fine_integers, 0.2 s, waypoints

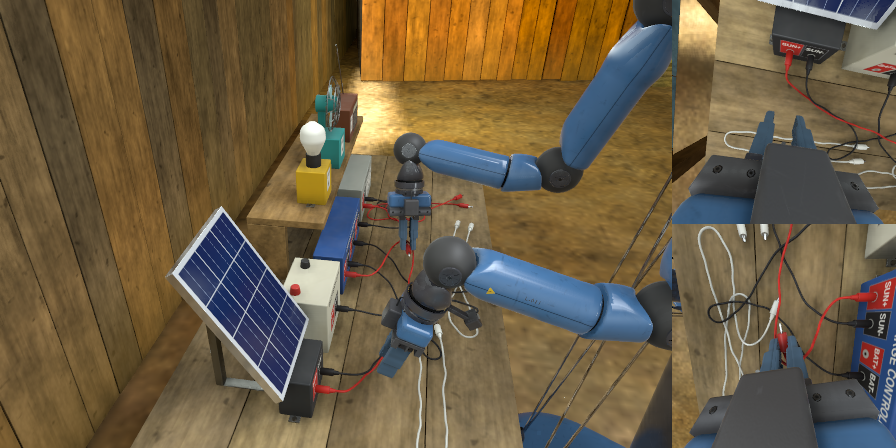R 500 -191 91, -6 30 -95, 98 18 0, 12. L 511 223 125, 35 0 -94, 1 -100 0, 28. Base. Camera 484 860 769, 15 -84 -51, -98 -17 -1
50048,-19095,9061,-18468,-22258,-2851,1220,51114,22336,12463,30909,116,5595,2822,0,0,0

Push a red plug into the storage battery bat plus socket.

50680,-16725,10130,-21011,-20160,-3242,21,51142,22350,12449,30906,117,5592,2822,16,0,4
